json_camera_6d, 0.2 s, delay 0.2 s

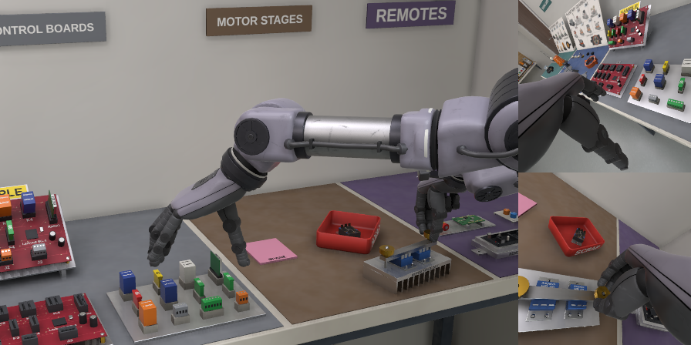R 319 109 1410, -3 95 31, -18 -31 93, 18, tips 15 28 124, 22 61 124, 5 62 125, -12 43 55, -28 40 51. L -80 116 1061, -2 95 32, 99 7 -16, 96, tips 15 12 123, 26 -105 124, 5 -106 125, -16 -106 122, -40 -102 103. Base. Camera 1483, 2 -95 -32
{"right": {"position": [0.319, 0.109, 1.410], "rotation": [-0.984, 0.031, -0.178, -0.179, -0.315, 0.932], "gripper": 0.018, "thumb": [0.015, 0.028, 0.124], "index": [0.022, 0.061, 0.124], "middle": [0.005, 0.062, 0.125], "ring": [-0.012, 0.043, 0.055], "little": [-0.028, 0.040, 0.051]}, "left": {"position": [-0.080, 0.116, 1.061], "rotation": [0.171, -0.309, 0.936, 0.985, 0.071, -0.156], "gripper": 0.096, "thumb": [0.015, 0.012, 0.123], "index": [0.026, -0.105, 0.124], "middle": [0.005, -0.106, 0.125], "ring": [-0.016, -0.106, 0.122], "little": [-0.040, -0.102, 0.103]}, "base": [0.000, 0.000, 0.000]}

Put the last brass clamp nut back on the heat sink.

{"right": {"position": [0.320, 0.109, 1.412], "rotation": [-0.718, -0.231, 0.657, 0.696, -0.217, 0.684], "gripper": 0.003, "thumb": [0.016, 0.045, 0.119], "index": [0.022, 0.055, 0.123], "middle": [0.005, 0.050, 0.120], "ring": [-0.012, 0.042, 0.056], "little": [-0.027, 0.040, 0.051]}, "left": {"position": [-0.080, 0.116, 1.061], "rotation": [0.171, -0.309, 0.936, 0.985, 0.071, -0.157], "gripper": 0.096, "thumb": [0.015, 0.012, 0.123], "index": [0.026, -0.105, 0.124], "middle": [0.005, -0.106, 0.125], "ring": [-0.016, -0.106, 0.122], "little": [-0.040, -0.102, 0.103]}, "base": [0.000, 0.000, 0.000]}
